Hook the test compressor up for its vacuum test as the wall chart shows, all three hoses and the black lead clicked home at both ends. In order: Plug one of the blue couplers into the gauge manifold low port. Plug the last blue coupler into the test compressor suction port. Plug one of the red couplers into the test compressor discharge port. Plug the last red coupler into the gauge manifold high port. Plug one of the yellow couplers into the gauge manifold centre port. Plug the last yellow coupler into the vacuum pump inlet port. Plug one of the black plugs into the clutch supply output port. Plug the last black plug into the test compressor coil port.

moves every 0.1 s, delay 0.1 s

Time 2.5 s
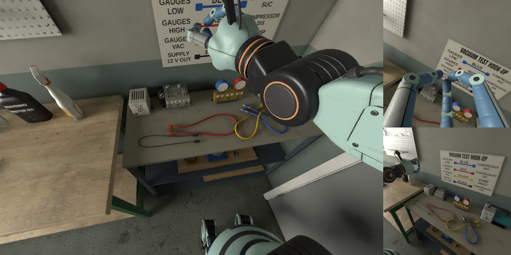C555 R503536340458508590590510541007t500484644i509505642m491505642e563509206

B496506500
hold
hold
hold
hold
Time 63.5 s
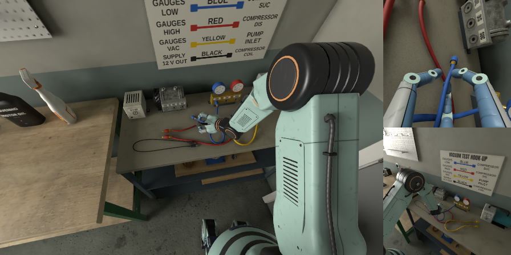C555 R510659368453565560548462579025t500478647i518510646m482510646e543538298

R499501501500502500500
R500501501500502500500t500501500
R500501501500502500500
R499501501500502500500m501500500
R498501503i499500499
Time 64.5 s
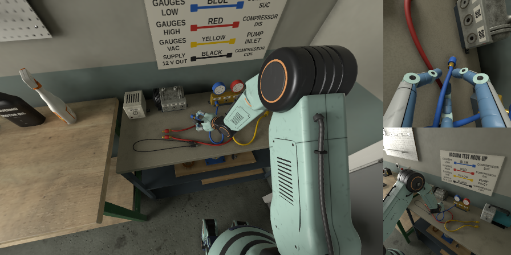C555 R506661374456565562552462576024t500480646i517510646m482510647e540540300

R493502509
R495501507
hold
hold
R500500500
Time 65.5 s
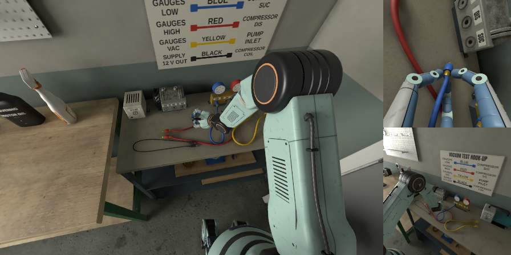C555 R503661377454565561550462578016t500484646i514509646m487508647e539543302

R499500501500497500500t500505500i497498500m505497499
Ri496498500m505497500
Rt500501500i500499500m501500500
Rt500503498i495497497m504497497
Rt500507496i491494495m509495494
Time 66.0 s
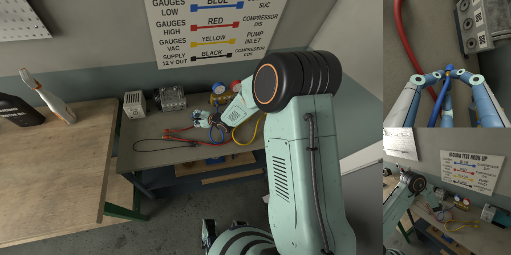C555 R503661378453565560548462579010t500487647i513507647m490506647e539543302

Rt500509495i489494493m511494493
Rt500509496i489494494m511494494
hold
hold
R498497500502502501500t500512494i485491491m515491491
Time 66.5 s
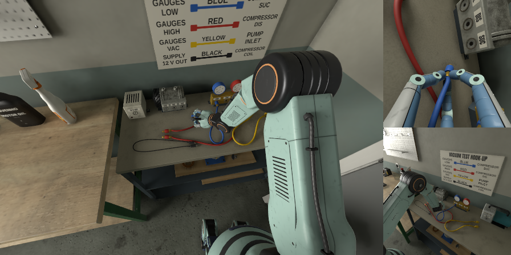C555 R503661378453565560548462579008t500488646i511507646m490506646e539543302

R496494500504504502500t500514492i482489489m518490488
R493490499506507503500
R491487499508510503500t500514492
R490485499509512504500m518490488
R491486499509511504500
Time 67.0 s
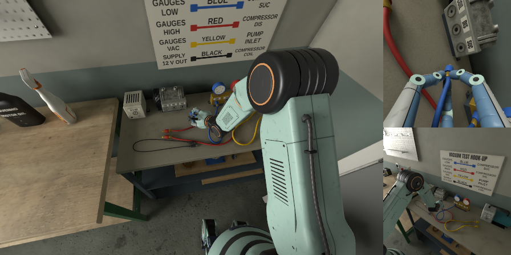C555 R499655378459554574561456566007t500489646i511507646m491505646e534541300

R493489499507509503500
R495492499505506502500
R497496500503503501500
hold
R500500500
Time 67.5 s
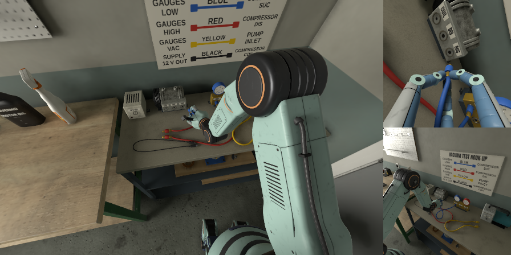C555 R497652378465547581569454556007t500489646i511507646m491505646e530541299

hold
hold
R497501499501502501500
R494502498503505501500
R489503495505508502500
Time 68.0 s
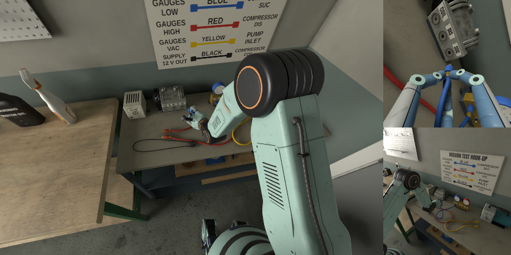C555 R496652377468545583571453553007t500489646i511507646m491505646e528542299

R486504494507511503500
R484505494509512504500
R484505494509512504500
R485505496507510503500
R487504499505507502500
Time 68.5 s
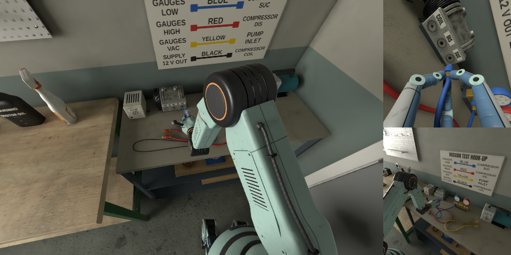C555 R489654375483531594582452531007t500489646i511507646m491505646e514550300

R491503501503504501500
R495502502
R497501502
hold
hold
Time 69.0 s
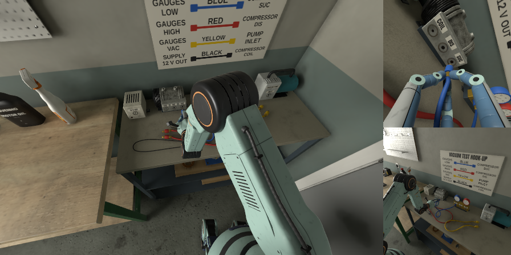C555 R486655376486528595583452527007t500489646i511507646m491505646e511553300

hold
R500500501
R500500502501501501500
R500500503
R500500504
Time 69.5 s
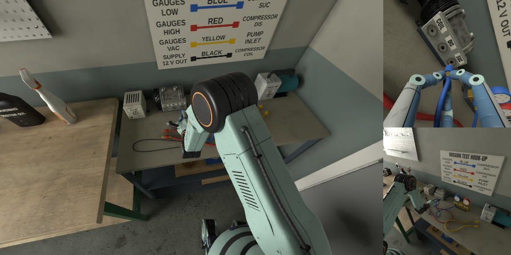C555 R486655377486528595584452526007t500489646i511507646m491505646e511553301

R500500505
R500500506
R500500506
R499500505
R499500505
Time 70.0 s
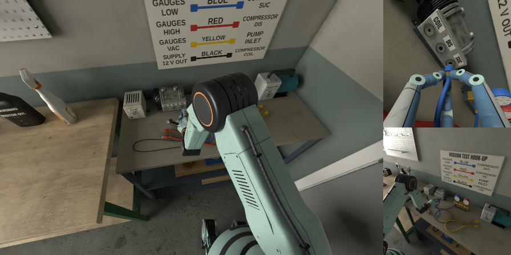C555 R486655380486527595584452526007t500489646i511507646m491505646e511554301

R499500505
R499501505
R499502504
R499502504
R499501505
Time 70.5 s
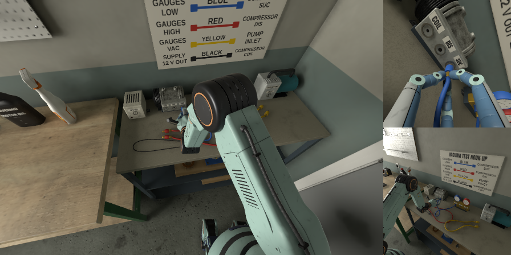C555 R485655382486527595584452526007t500489646i511507646m491505646e511555302

R499501506
R499501507
R499501508
R499500508
R498500510
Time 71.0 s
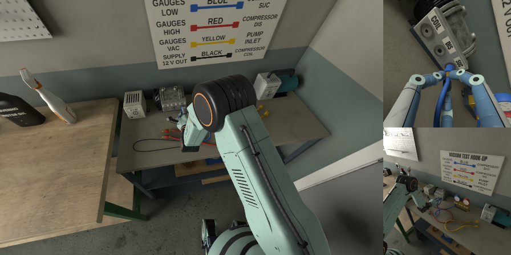C555 R485655384486527595584452526007t500489646i511507646m491505646e511556303

R498500511
R498500512
R498500512
R498500513
R498500514
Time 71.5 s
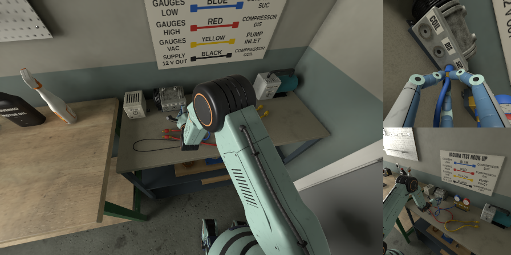C555 R485655386486528595584452526007t500489646i510506645m490505645e511557304

R498500515
hold
hold
R498500512
R498500510
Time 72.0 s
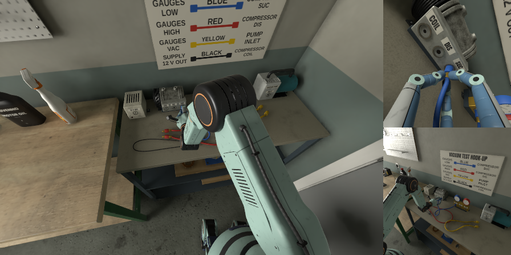C555 R485655386486528595584452526007t500488646i510506644m490504645e511557304

R498500508
R499500506
R499500504
R500500503
R500500501
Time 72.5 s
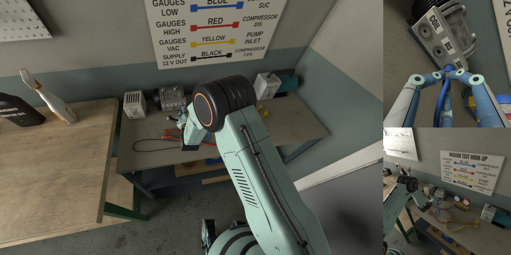C555 R485655385486527595584452526007t500488646i510506645m490504645e512556303

R500500500
R500500500
hold
hold
R500500499
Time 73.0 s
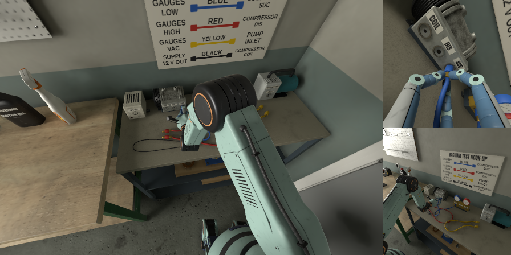C555 R485655385486527595584452526007t500488646i510506645m490504645e512556303

R500500498
R500500497
hold
R501500497
hold
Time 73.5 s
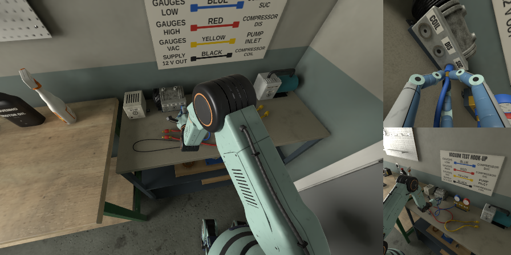C555 R485655384486527595584452526007t500488646i511506645m490505645e512556302

R500500497
hold
Rm518491489
R501499497t500509495i489493493m512494493
R501498496t500499498i499499498m501501498
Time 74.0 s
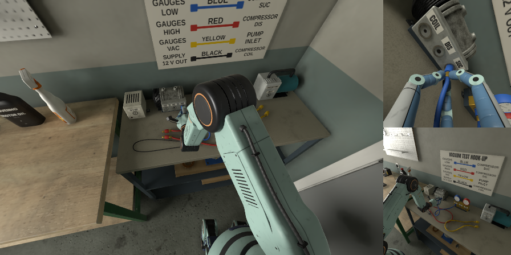C555 R485655384486527595584452526007t500488646i511506645m490505646e512556302

R501492494t500492500i507504501m493505501
R501486491t500491500i508504501m491506501
R501482491500497499500t500492501i508505502m491506501
R501483493500494499500t500497501i504502501
R501487494499489498500m498501500
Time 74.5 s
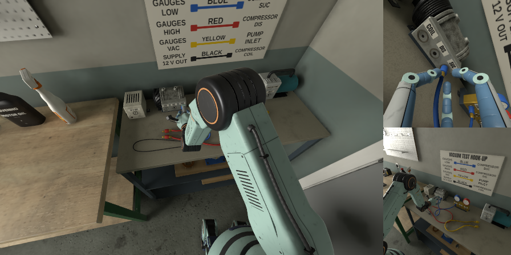C555 R485648381482528594582452530028t500478647i518511646m481511646e514549299

R500491494498485497500t500501500m501499500
R499493494498483497500
R499495495498482497500
R499497495498482497500
R499499495498482497500
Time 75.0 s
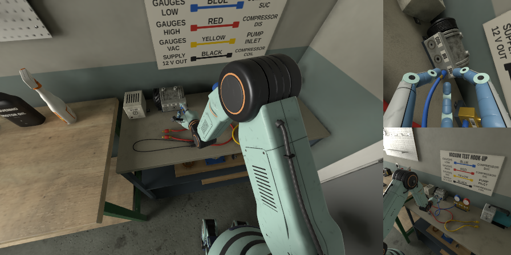C555 R484645377456532584567449554026t500479647i518510646m482510646e525543299

R499501495498482497500
R499502495498481497500
R499503495498481497500
R499503495498481497500
R499503495498482497500
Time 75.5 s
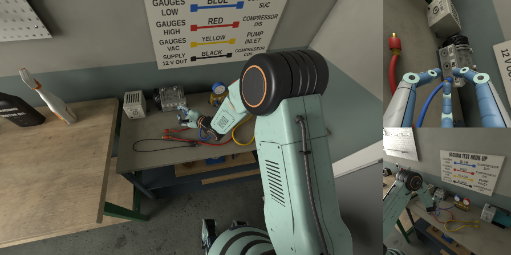C555 R482646373433538563541448575026t500479647i518510646m482510646e534542301

R499503495498482497500
R499503495497481496500
R499503496497481496500
R498502496498482497500
R498503495498482497500
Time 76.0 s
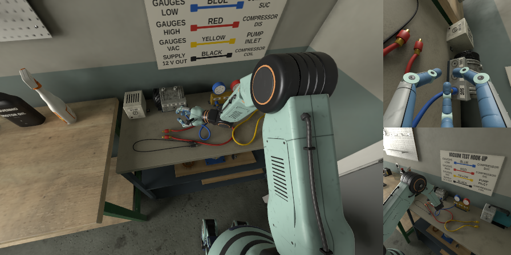C555 R481648370418545536510450586026t500479647i518510646m482510646e540545303

R497503495498481497500
R497502495498481497500
R498503495498482496500
R498504495498482496500
R497506495498482497500
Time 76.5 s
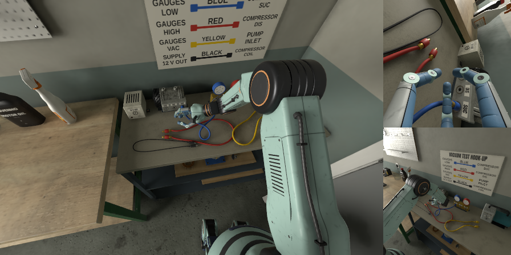C555 R480649366414551505477453585026t500479647i518510646m482510646e541551308

R497508495498482497500
R497510496498483497500
R497511496498485497500
R498509496498488498500
R499506497499492499500
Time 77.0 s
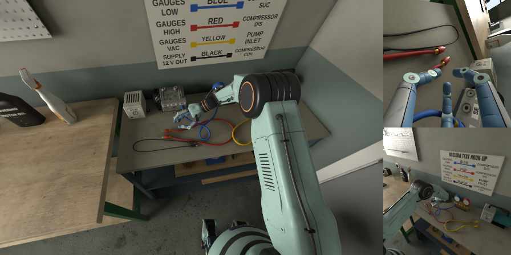C555 R479654363419555478451458576026t500479647i518510646m482511646e538561313

R499503499500496499500
hold
hold
hold
R494503498
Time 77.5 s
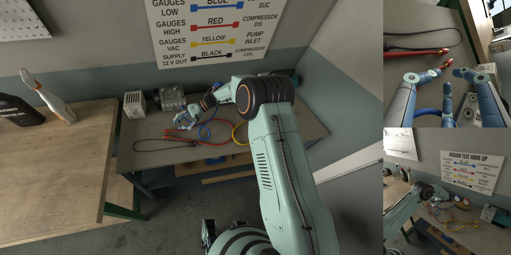C555 R479655363421556476448458574026t500479647i518510646m482511647e538563313

R487505496
R480507494499499501500
R477508493
R481509495
R488510496
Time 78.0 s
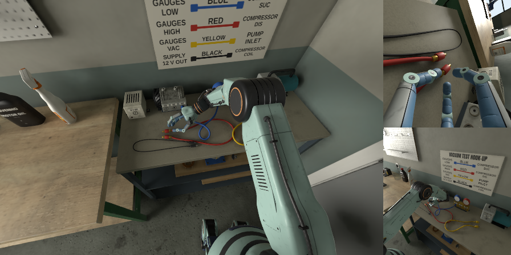C555 R469659360421555475447459574026t500479647i518510646m482510646e533565314

R493510498
R496509499
R498507499
R500505500t500505500i496498500m504498500
hold
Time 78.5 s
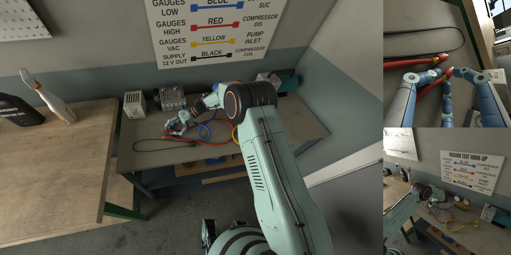C555 R467663359421555475447458574024t500480646i518510647m482510647e531568315

R501503501t500504500i496498500m504498500
R501503501t500505500i496498500m504497500
R501503501i496498500m504497500
R501503501t500501501i496498500m500499500
Rt500498501i498499500
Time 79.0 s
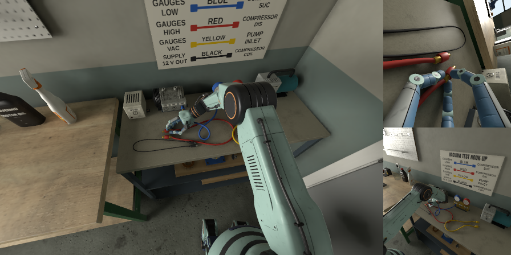C555 R467664360421555475447458574013t500487646i513508647m487509647e531569315

Rt500503499i495497498m505495498
Rt500506497i491495495m509492495
Rt500509496i488493493m512491493
hold
hold
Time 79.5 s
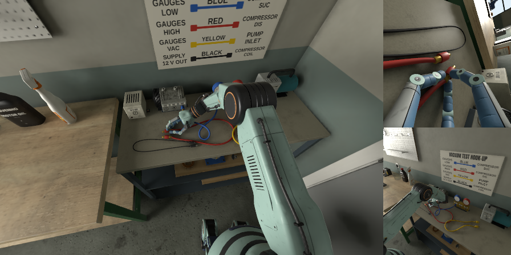C555 R468664360420555475448458574011t500488646i513507647m488509647e531569315

R501498500
R502492501
R503484501
R504479501t500505498i495498498m508493496
R504482501
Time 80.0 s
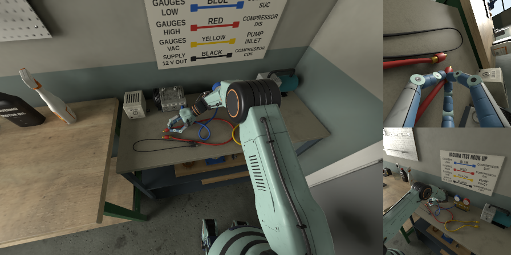C555 R469658360420555475448458574005t500488646i505503643m489510647e532564313

R502488501
R501493501i498499499
hold
hold
hold
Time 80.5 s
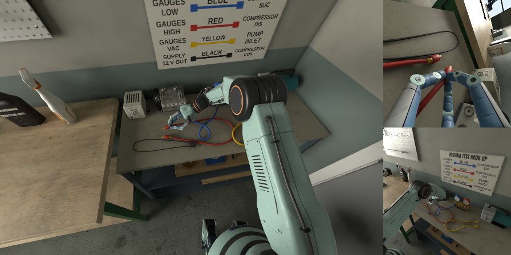C555 R470654360421555475448458574006t500488646i506503643m489509647e533562313

R501497501500502500500t500509496i494497497m512490493
R501493501500506501500t500510495i493497496m514489492
R502488503501510501500
R503484504502514502500t500510495i493497496m514489491
R504484503502516502500
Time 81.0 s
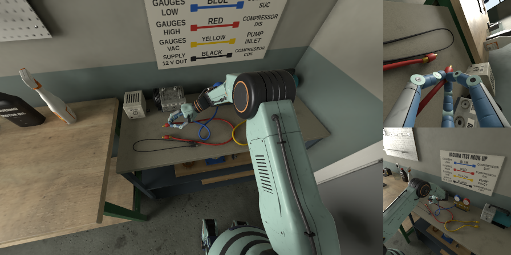C555 R470650362417554487459456580005t500488646i505502643m489509647e535555309

R504487503501517502500
R503492502501517503500
R502497501501517503500
R501499500502518502500
R501500499502518502500
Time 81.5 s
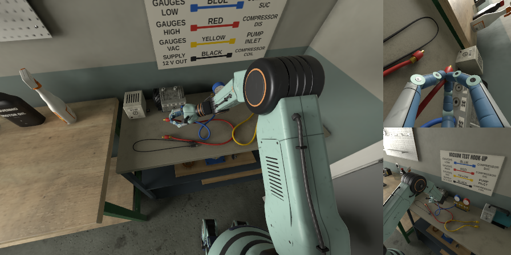C555 R471646364415550517490453588005t500488646i505502643m489509647e536544303

R501500499501518502500t500511494i492496495m515489490
R501500499501518502500t500510495i493497496m514489491
R501500499502518503500
R501500499502518503500
R500500500501518502500
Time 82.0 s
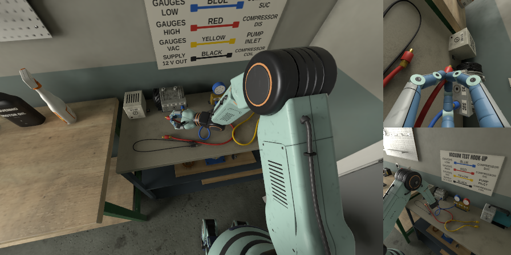C555 R472646364424545546522451585005t500488646i505502643m489509647e533539298

R500500500501518502500
R500500500502518502500t500511494i492496495
R500500500502518503500
R500500500501518503500t500513493i490495494m516487489
R501500500501519502500t500514493i488494493m518486488
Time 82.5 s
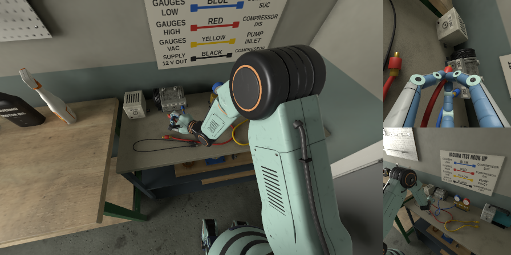C555 R473646365441541569550451571005t500489646i505502643m490509647e525538295

R500500500502519502500t500515492i488494492m519486487
R500501500502518502500
R500502502502518503500i488494492
R500504504502518503500
R499509509501518502500
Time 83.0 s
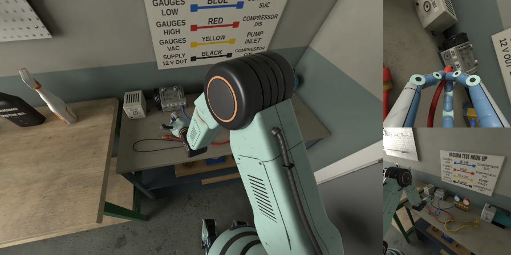C555 R474647366466537587573452549004t500489646i505502643m490509647e514541293

R498515514501517502500
R498516518502513502500
R498514518501509502500
R498508514500505501500
R498503509
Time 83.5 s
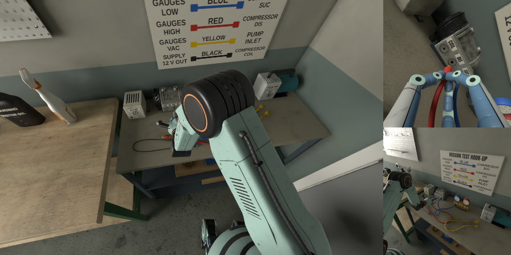C555 R474654374484535592582453532004t500489646i505502643m490510647e506550296

R499501504t500512494i490496494m516487490
Rt500510495i493497496m513489492
hold
hold
R500500501501501500500
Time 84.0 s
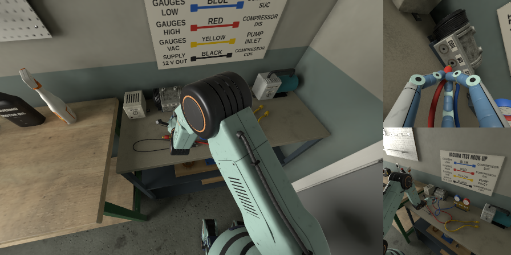C555 R474654375484535592582453532005t500488646i505502643m490510647e506551296

R500500502501502500500
R499500504500503500500
R499500505500503500500
R499500505501503500500
R499500505501503500500
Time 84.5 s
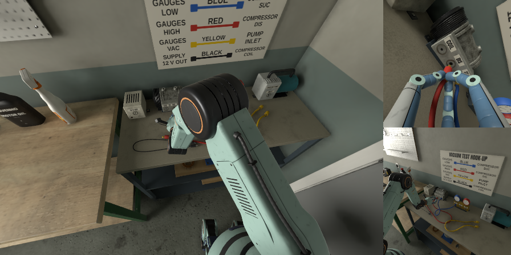C555 R474654378489534593584453527005t500488646i505502643m490510647e505552296

R499500505
R499500505
R499500505
R499500505
R499500505
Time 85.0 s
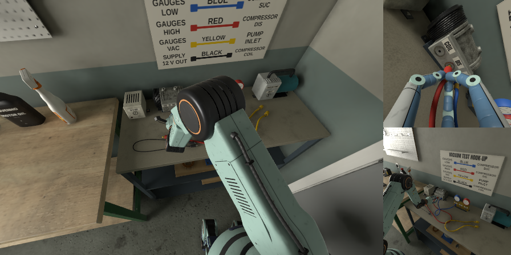C555 R473654380490534594584453526005t500488646i505502643m490510647e504553297

R499500506
R499500507t500512494i491496495m515488490
R499500508t500514493i489495493m517487488
R499500508t500515492i487494492m519486487
R499500509
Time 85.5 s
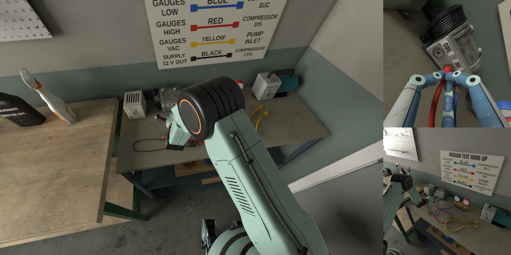C555 R473654383490534594584453526004t500489646i505502643m490509647e504554298

R499500510
R498500511
R498501512
R498501510
hold
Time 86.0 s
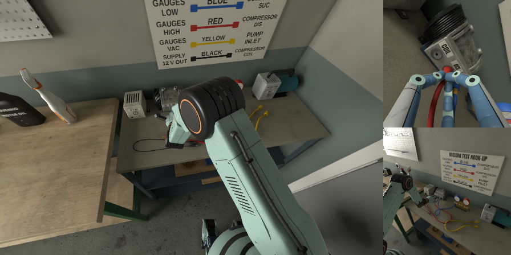C555 R473654385491534594584453526003t500489646i504501642m489509647e505554299

R498501509
R499501507
R499501505
R500501503
R500501501
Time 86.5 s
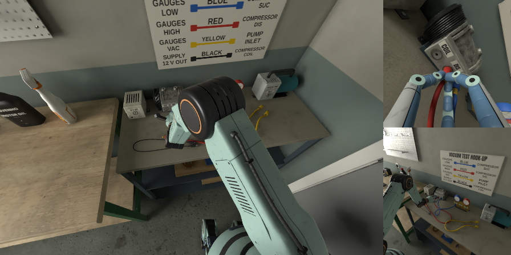C555 R473654384490534594584453526003t500489646i504501642m490509647e505554298

R500501499
R501501498
R501501498t500512494i491496495m516487490
Rt500514492i490495493m517486488
Rt500515492i489495493m515485489
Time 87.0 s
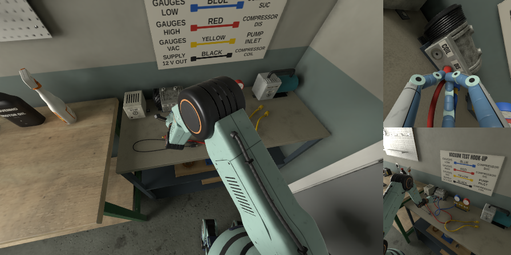C555 R473654383490533594584453526001t500489646i504501643m495509645e505554298

Ri489495492
hold
Rt500515492i489496493m509488492
R500500500500500500500
hold
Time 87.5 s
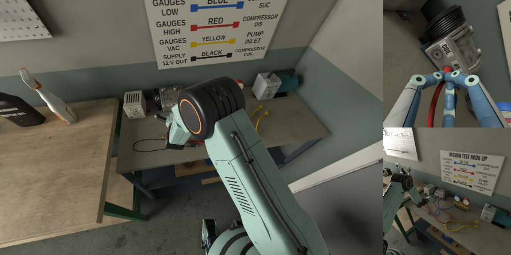C555 R472654383490533594584453526000t500490646i504499642m499508643e505554298

hold
hold
R500500500
hold
hold
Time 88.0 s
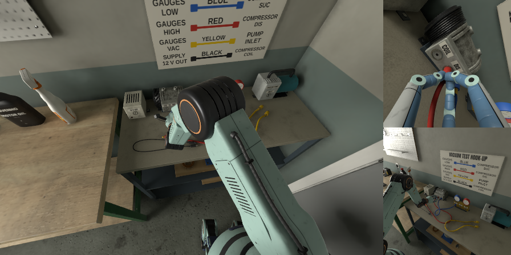C555 R472653383490533594584453526000t500490646i504499642m499508644e504554297

Rt500514492i489496493m509487491
Rt500513492i490496493m509490491
R501501500t500506495i497500497m502495495
R502502499t500495499i509506502m490502501
Rt500488501i516510505m483506504
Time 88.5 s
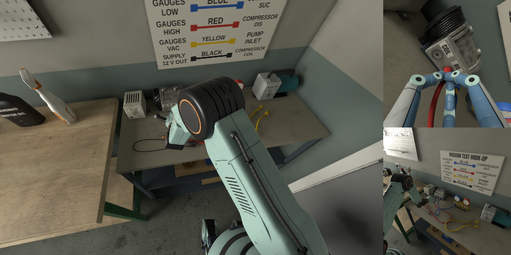C555 R473654383490533594584453525001t500488645i505500641m497510643e505554298

Rt500488501i516510505m483505504
Rm486503503
Rt500497500i504503501m493499501
Rt500500501m498497500
Rt500501500
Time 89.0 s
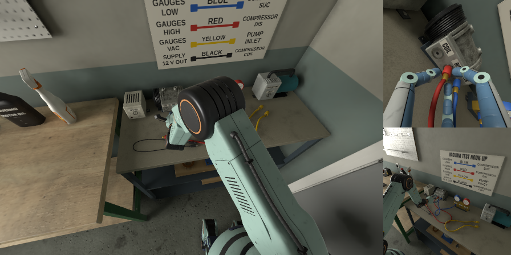C555 R473654383490533594584453526030t500477646i520509646m479512647e505554298

Ri499501500
R500499500t500501500m501499500
R500497499
R500493497t500501500m502500500
R501487494i499500500
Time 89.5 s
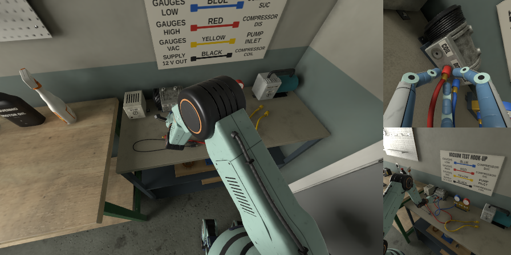C555 R473652382490533594584453526027t500478647i519510646m481511647e505553297

R502483492499498500500m501500500
R503484491499494499500
R504488490499490499500
R504493489499486498500
R504495489499484497500
